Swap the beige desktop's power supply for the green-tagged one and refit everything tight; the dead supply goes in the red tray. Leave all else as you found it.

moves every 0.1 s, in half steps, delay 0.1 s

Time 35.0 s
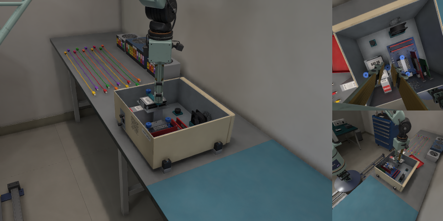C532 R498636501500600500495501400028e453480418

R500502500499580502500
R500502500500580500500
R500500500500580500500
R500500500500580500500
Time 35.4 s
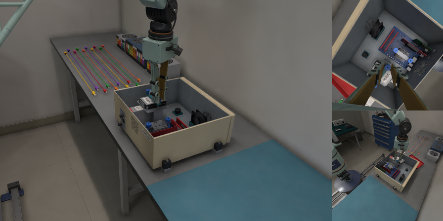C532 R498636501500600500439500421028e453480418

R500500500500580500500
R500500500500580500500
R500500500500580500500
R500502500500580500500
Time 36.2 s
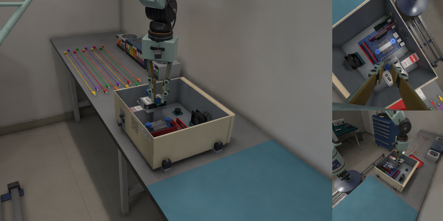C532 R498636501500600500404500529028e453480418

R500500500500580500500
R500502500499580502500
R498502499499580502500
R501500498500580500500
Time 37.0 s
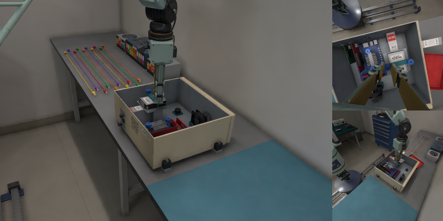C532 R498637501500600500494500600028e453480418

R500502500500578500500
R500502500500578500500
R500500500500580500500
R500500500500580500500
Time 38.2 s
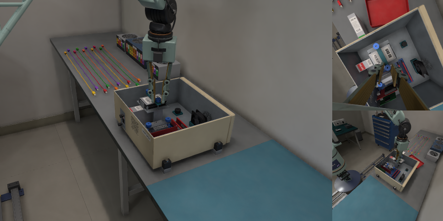C532 R498637501501600500598500482028e453480418

R500500500500434500500
R500500500500420500500
R500500500500418500500
R500500500500418500492
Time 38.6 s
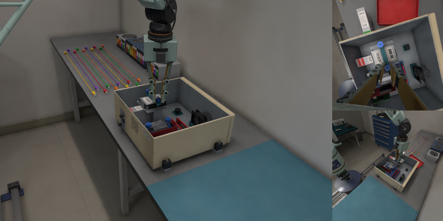C532 R498637501500600501599500515022e453480418

R500500500500420500500
R500500500500420500500
R500500500500420500500
R500500500500420500500
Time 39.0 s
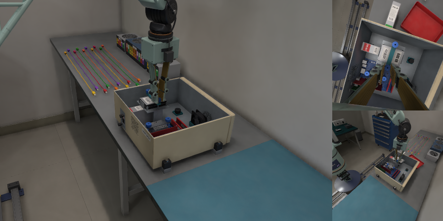C532 R498637501500600501572500569021e454480418

R500500500501420498500
R500500500501420498500
R500500500501420498500
R500500500500420500500
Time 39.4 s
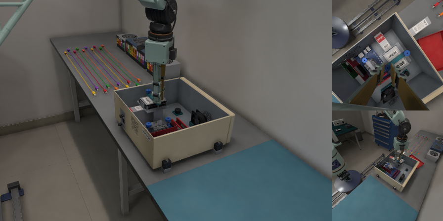C532 R498637501500600501520499598022e454480418

R500500500500420500500
R500500500500420500500
R500500500501420498500
R500500500501420498500
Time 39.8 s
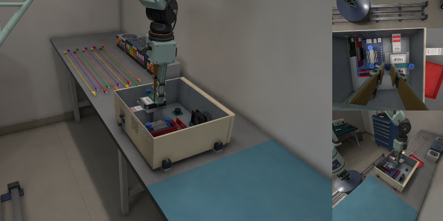C532 R498637501500600501461499592022e454480418

R500500500501420498500
R500500500498420499500
R500500500498420499500
R500500500500420500500
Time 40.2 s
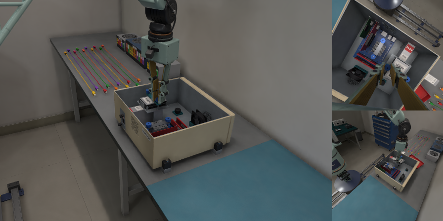C532 R498637501500600501415500553021e454480418

R500500500501420498500
R500500500501420498500
R500500500500420500500
R500500500500420500500
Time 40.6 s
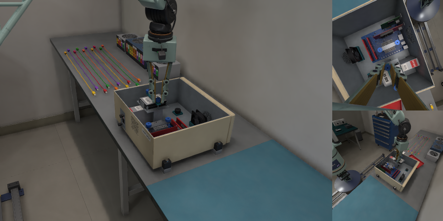C532 R498637501500600501400500496021e454480418

R500500500499420497500
R500500500499420497500
R500500500500420500500
R500500500502420501500
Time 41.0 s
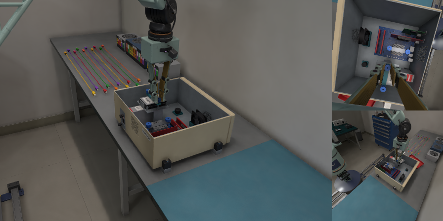C532 R498637501500600500425500434021e454480418

R500500500500420500500
R500500500499420497500
R500500500499420497500
R500500500500420500500
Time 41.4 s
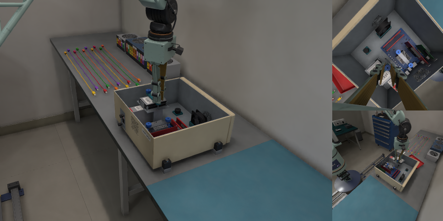C532 R498637501500600500469500405021e453480418

R500498500499420502500
R500496500500420500500
R500496500501420498500
R500494500501420498500
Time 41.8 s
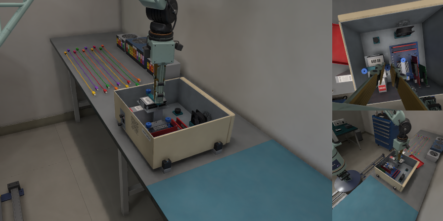C532 R498637501500600500528500404021e454480418

R500492500500420500500
R500490500500432500500
R500490500500464500500
R500490500500490500500
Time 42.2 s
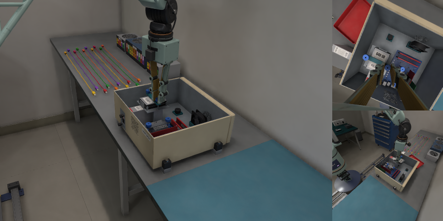C532 R498637501500600501576500435021e454480418

hold
hold
R500498500
hold
hold
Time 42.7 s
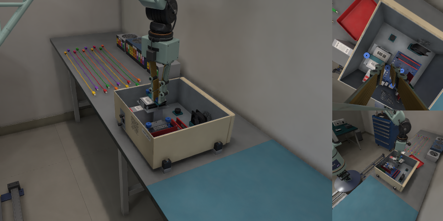C532 R498637501500600501579500438021e454480418

hold
R500500500
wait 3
R500496500500532500510
R500494500500564500507
R500492500500578500500
R500492500500580500500
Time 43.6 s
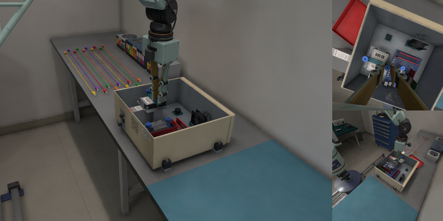C532 R498637501500600501562501422023e454480418

R500498500500580500500
R500504500500580500500
R498502499500580500500
R498500499500580500500
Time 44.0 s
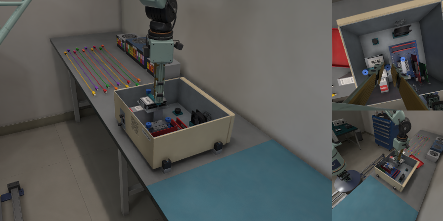C532 R498636501500600501507501400029e453480418

R500500500499580502500
R500500500499580502500
R500502500500580500500
R500500500500580500500
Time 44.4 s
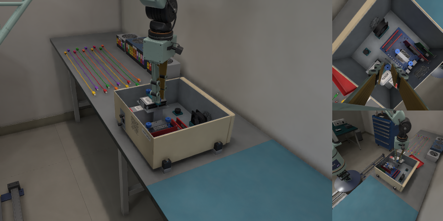C532 R498636501500600500449500414029e453480418

R500500500500580500500
R500500500500580500500
R500500500500580500500
R500500500500580500500
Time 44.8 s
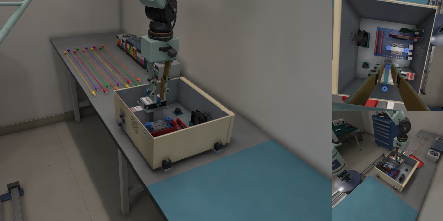C532 R498636501500600500409500458029e453480418

R500502500500580500500
R500502500500580500500
R500502500500580500500
R500500500502580501500
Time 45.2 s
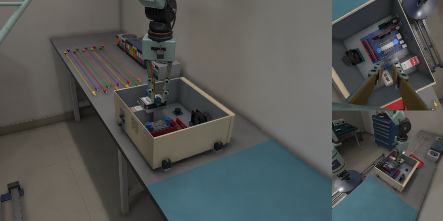C532 R498636501501600500402500518029e453480418

R500500500502580501500
R501500498499580502500
R500500500499580502500
R500500500500580500500
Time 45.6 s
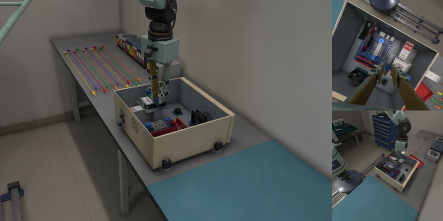C532 R498636501500600500429500570029e453480418

R500500500500580500500
R500500500500580500500
R500502500500580500500
R500500500500580500500
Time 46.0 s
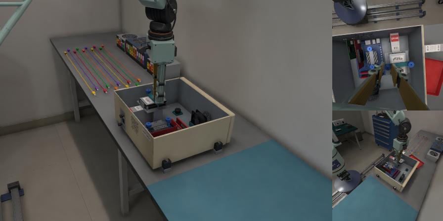C532 R498636501500600500482500598029e453480418

R499500502500580500500
R500500500502580501500
R500500500502580501500
R500500500500580500500
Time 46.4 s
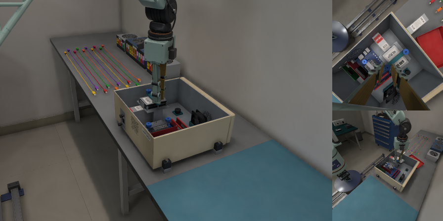C532 R498637501500600500541500591029e453480418

R500502500500578500500
R500502500500580500500
R500500500500580500500
R500500500499580502500
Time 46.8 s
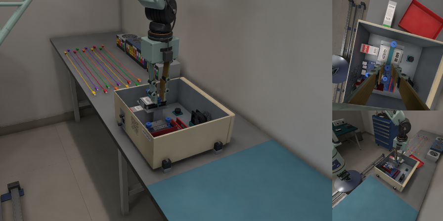C532 R498637501500600501586499552029e453480418

R498500499500580500500
R500500500500580500500
R499500502502578501488
R502500501500532500500
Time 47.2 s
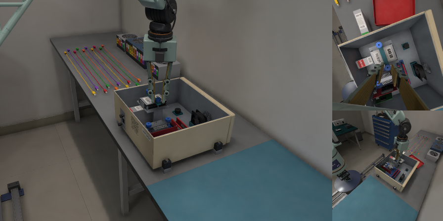C532 R498637501500600500600500494029e453480418

R501500498500466500500
R498500499500428500500
R500500500500418500500
R500500500500418500500
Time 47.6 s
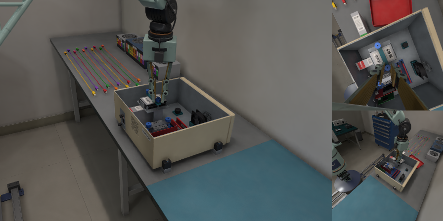C532 R498637501500600501600500503022e454480418

R500500500500420500492
R500500500501420498500
R500500500501420498500
R500500500500420500500
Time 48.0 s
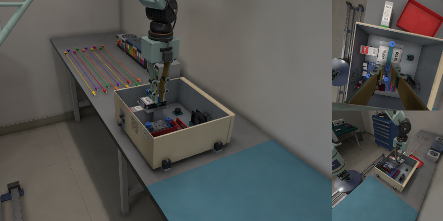C532 R498637501500600501580500560022e454480418

R500500500500420500500
R500500500501420498500
R500500500501420498500
R500500500500420500500
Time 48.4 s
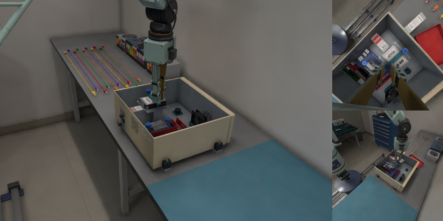C532 R498637501500600501532499595022e454480418

R500500500500420500500
R500500500500420500500
R500500500501420498500
R500500500501420498500
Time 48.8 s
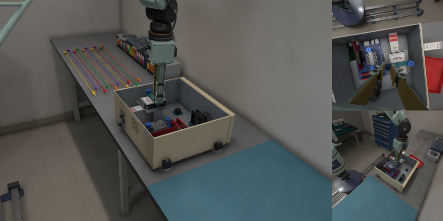C532 R498637501500600501472499596022e454480418

R500500500501420498500
R500500500498420499500
R500500500498420499500
R500502500500420500500
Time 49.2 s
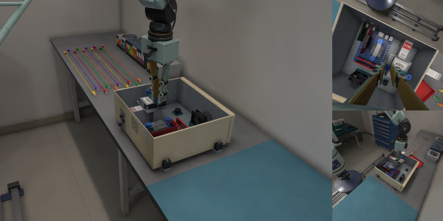C532 R498637501500600501422500563022e453480418

R500500500500420500500
R500500500500420500500
R500500500500420500500
R500500500500420500500
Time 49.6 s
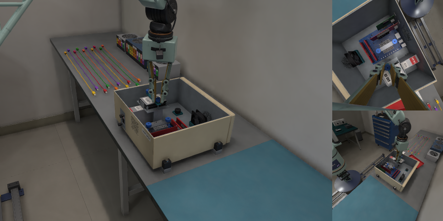C532 R498637501500600501400500507022e454480418

R500500500500420500500
R500500500501422498500
R500500500501420498500
R500500500500420500500
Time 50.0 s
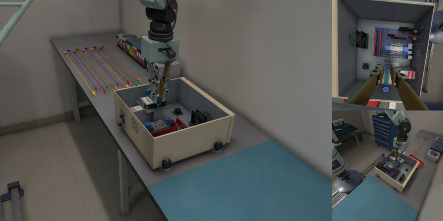C532 R498637501500600501414500450022e454480418

R500500500500420500500
R500500500500420500500
R500500500500420500500
R500500500500420500500
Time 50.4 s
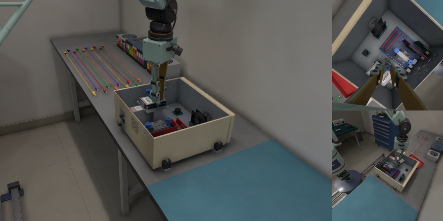C532 R498636501500600501458501409022e454480418

R500500500501420498500
R500498500501420498500
R500498500500420500500
R500496500498420499500
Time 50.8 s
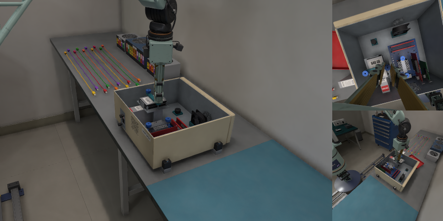C532 R498636501500600501517501401022e453480418

R500496500500420500500
R500496500500420500500
R500498500500438500500
R500500500500472500500
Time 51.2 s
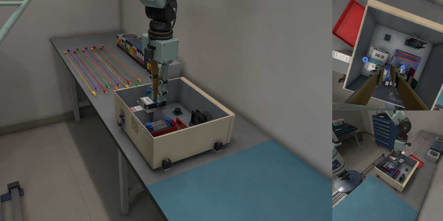C532 R498636501500600501570500429022e453480418

R500498500500494500500
hold
R500500500
R500494500
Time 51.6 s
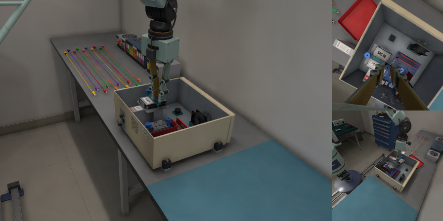C532 R498635501500600500579500438022e453480418

R500482500
R501468496500502500500
R506460489500506500500
R513466469500516500500
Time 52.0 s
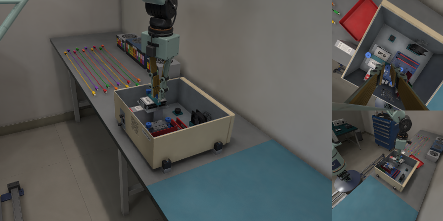C532 R498632501500600501578500438022e453478416

R525482441499530502500
R533498425499544502500
R536500422499558502500
R534498423498564499500
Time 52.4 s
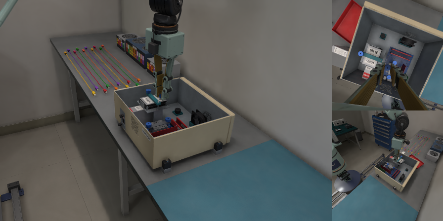C532 R503628490500600502563501423022e454471408

R532500428496566499500
R528500432496566501500
R529500436496566501500
R530498434497566501500
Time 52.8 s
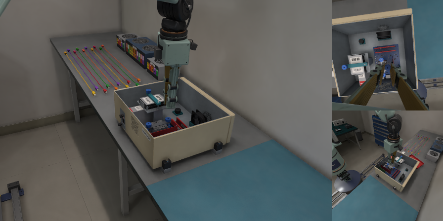C532 R510627474500600502519502402022e458466400

R530500434498566499500
R530500432498568499500
R528500433497566501500
R528498433497566501500
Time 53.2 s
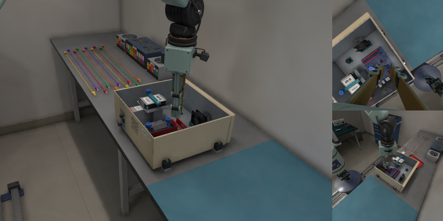C532 R516627460500600502469502405022e462462392

R530500434498566499500
R530502434496566499500
R529502436497566501500
R525506441497566501500
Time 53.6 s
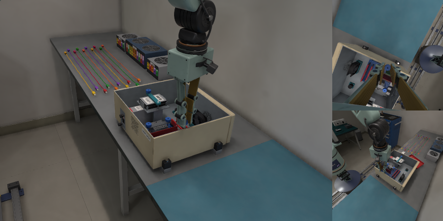C532 R522627445500600501427501432022e465459384

R524510445498566499500
R521520452496566499500
R519526458498566499500
R516534465498566499500
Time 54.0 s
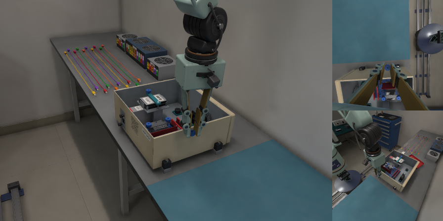C532 R527630433500600501403500476022e469458378

R513540469498568499500
R510548478498568499500
R508554484498566499500
R506566489500566500500
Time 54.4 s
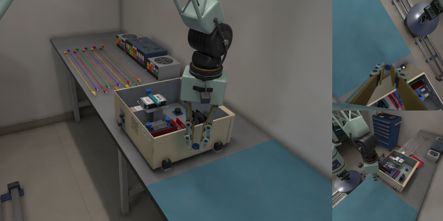C532 R530638427500600500403500526022e475462378

R502580494501566498500
R501592498501556498500
R498596499501542498500
R500586500501526498500
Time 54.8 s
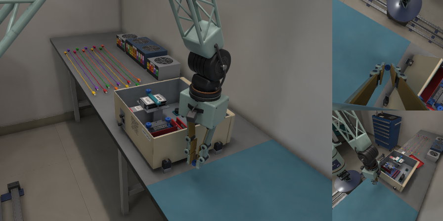C532 R531655425499600500426500567022e483471384

R500566500501512498500
R500540500501504498500
R500524500
R500514500
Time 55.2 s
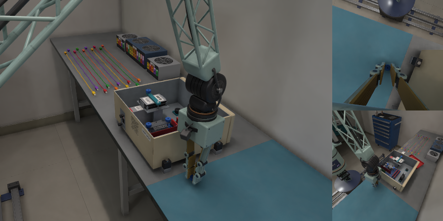C532 R531670425500600499435500576022e489481390

hold
hold
R500500500
hold
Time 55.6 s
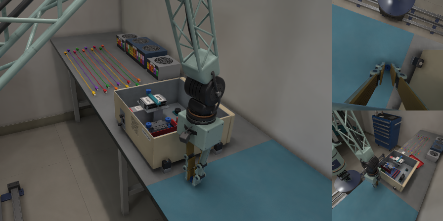C532 R531672425500600500435500576021e490482391

hold
hold
R500500500500500500514
hold
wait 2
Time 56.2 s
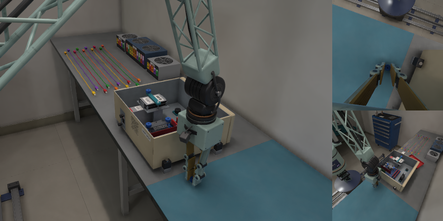C532 R531672425500600500435501576023e490482391

hold
hold
R500496500
R500486500
R500468500
